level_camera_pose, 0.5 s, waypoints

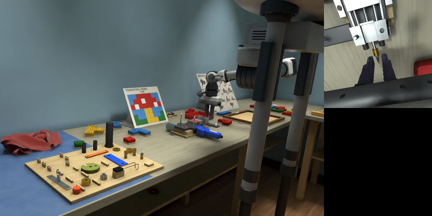R 284 335 1450, 0 100 0, -73 0 68, 18. Base. Camera 397, 1 20 98, 100 -7 0
R571584612500600500427500568018 B500500500

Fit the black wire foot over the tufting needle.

R565566604500600500427500568034
